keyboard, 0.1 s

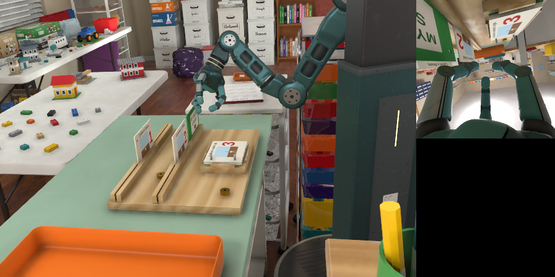R -46 418 1241, -19 47 -86, 66 -58 -47, 30, tips 0 -24 152, 20 12 152, -20 12 152. Base. Camera 1340, -3 39 92, 100 8 0

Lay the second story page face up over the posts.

> a3 r1 w2 i2 q2 j2
